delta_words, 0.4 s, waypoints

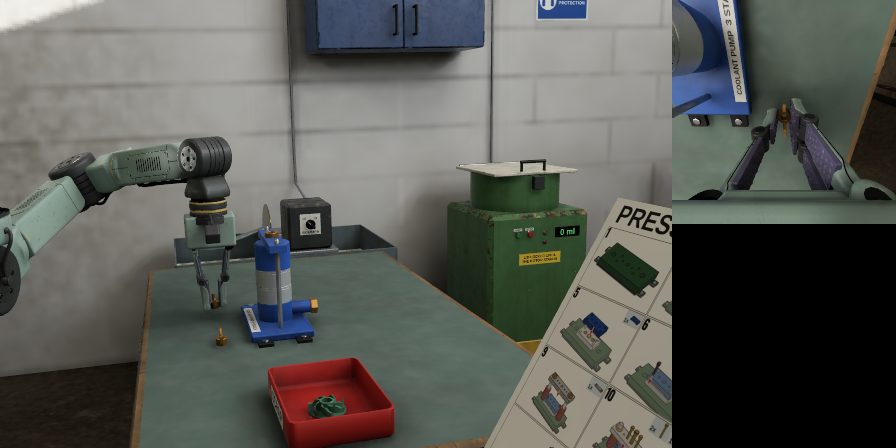R -225 335 1152, 0 100 0, -97 0 -24, 15. Base. Camera 370, -1 18 98, 100 3 0

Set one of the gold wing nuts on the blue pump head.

R right 11 up 150 ccw 1 close 14 B500500500
